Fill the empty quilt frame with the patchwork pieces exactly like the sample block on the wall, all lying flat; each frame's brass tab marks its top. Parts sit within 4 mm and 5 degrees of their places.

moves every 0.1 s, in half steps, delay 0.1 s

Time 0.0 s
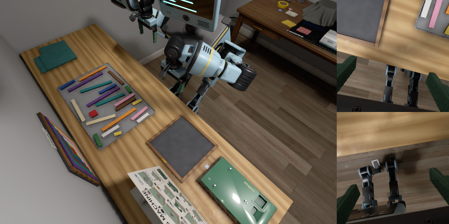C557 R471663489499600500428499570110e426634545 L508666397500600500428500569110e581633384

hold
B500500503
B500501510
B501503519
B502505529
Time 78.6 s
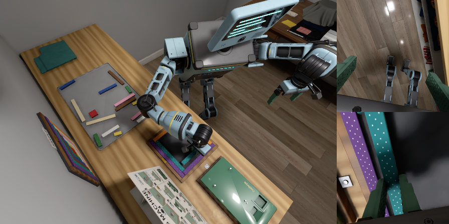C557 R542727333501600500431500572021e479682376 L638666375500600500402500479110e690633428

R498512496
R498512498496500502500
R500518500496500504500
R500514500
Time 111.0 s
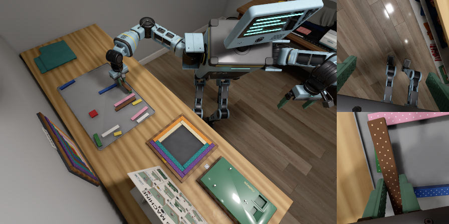C557 R432722444501600501430501428021e467662509 L648666367500600500400500496110e709633411

R564502415e473506454
R565500417e472506448
R566500415e470510438
R566500415
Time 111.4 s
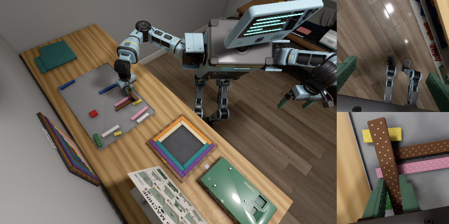C557 R445722426500600501430501429021e461663498 L648666367500600500400500496110e709633411

R566500415
R566502415500502498500
R564500415
R565500417
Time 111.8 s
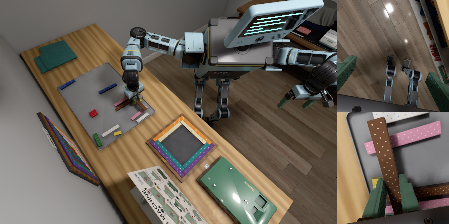C557 R458722410501600500429501429021e456664486 L648666367500600500400500496110e709633411

R567500417
R565500417
R566500415
R564500415500502500500
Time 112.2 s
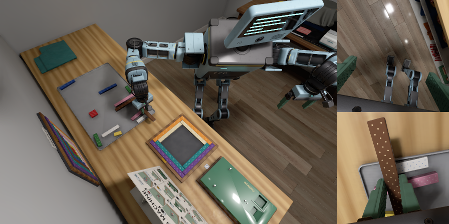C557 R471722392501600501429501429021e453669466 L648666367500600500400500496110e709633411

R564500415
R565500417
R567500417
R567500417e535514401
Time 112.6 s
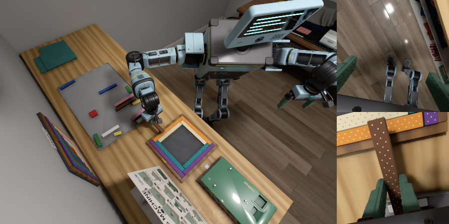C557 R486722371500600501429501430021e458676438 L648666367500600500400500496110e709633411

R565502417e540506407
R565502417498502500500e546508411
R567508417
R565512417
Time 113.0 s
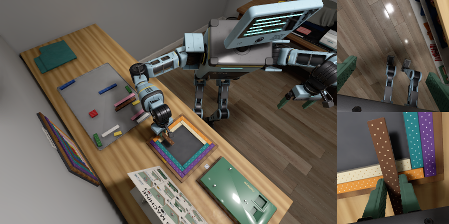C557 R499722355500600501428501430021e465677423 L648666367500600500400500496110e709633411

R559516424
R548518439
R533518456
R520514473
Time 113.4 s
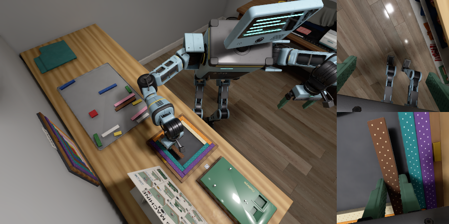C557 R511725339500600501428501431021e477680407 L648666367500600500400500496110e709633411

R509510487
hold
hold
hold
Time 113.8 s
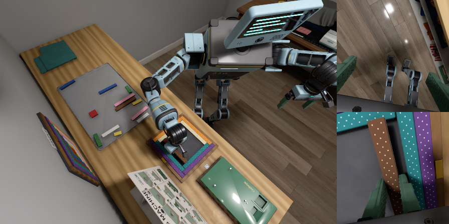C557 R514727335500600500428500431021e481681404 L648666367500600500400500496110e709633411

R498506502498502498500
R498512502496502496500
R498512502496500496500
R498510502
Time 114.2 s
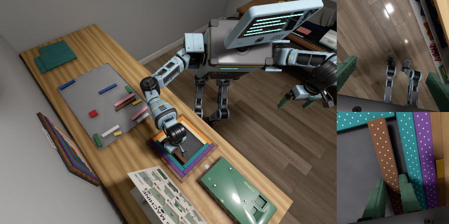C557 R513728336502600498427500431021e479681405 L648666367500600500400500496110e709633411

R498514502502500502500
R500518500504500504500
R500514500504500504500
R500506500
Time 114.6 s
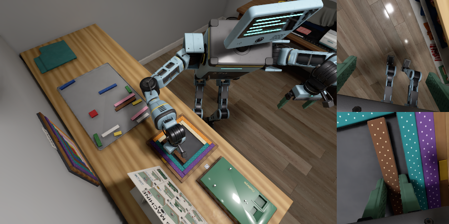C557 R513731336501600499428500431021e479683405 L648666367500600500400500496110e709633411

hold
hold
R500500500500500500510
R500500500500500500507
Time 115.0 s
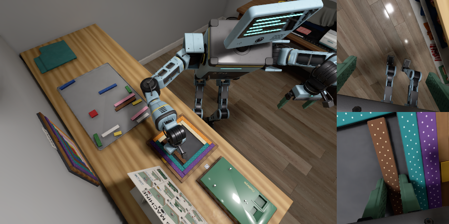C557 R513732336500600500428500431023e480683405 L648666367500600500400500496110e709633411

hold
hold
R500496500494500506500
R500488500485500517500
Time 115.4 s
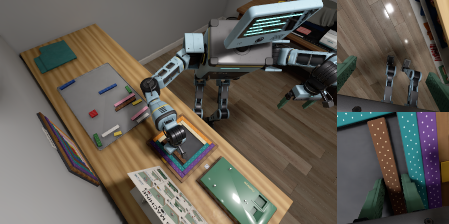C557 R513732336500600500428500431028e480683405 L648666367500600500400500496110e709633411

R498486496479500521500
R489492487481500519500
R483500483489500513500
R485502487
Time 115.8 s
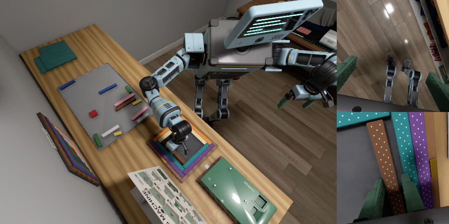C557 R511730334485598486429480432028e479682406 L648666367500600500400500496110e709633411

R491500493
R496500496
hold
hold
R509490507507500491500e500492500
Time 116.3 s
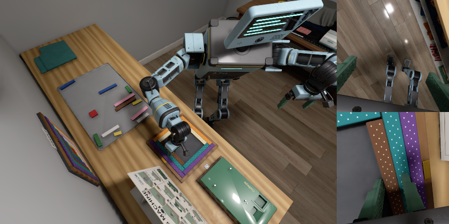C557 R510730333485598486429480432028e479682406 L648666367500600500400500496110e709633411

R515480517517500483500e500486500
R504474524517506481500
R484474531515514483500
R463480543511522487500
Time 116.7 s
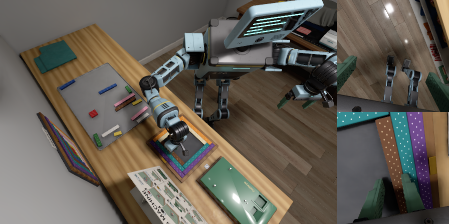C557 R512727336494600495427492432028e478680406 L648666367500600500400500496110e709633411

R451486551505530492500
R442492558502534498500
R436492562502538500500
R436496564502538500500
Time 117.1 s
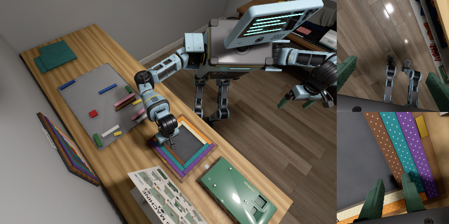C557 R500723348500600500412500452028e467679419 L648666367500600500400500496110e709633411

R434500567500538500500
R434500565500538500500
R434500567502540500500
R434500565502540500500
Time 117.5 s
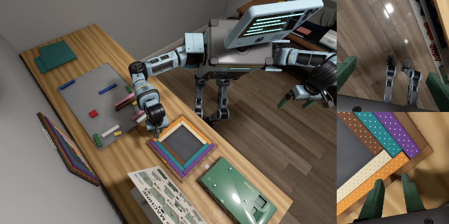C557 R488723361500600500403500475028e460677432 L648666367500600500400500496110e709633411

R434500565500538500500
R434500565500538500500
R434500567500538500500
R434500565500538498500
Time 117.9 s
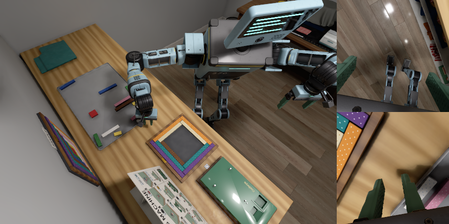C557 R472723377500600500400500508028e454672453 L648666367500600500400500496110e709633411

R434500565500538500500
R434500565500538500500e497482572
R436500564500538500500e501488572
R434502567500540500500
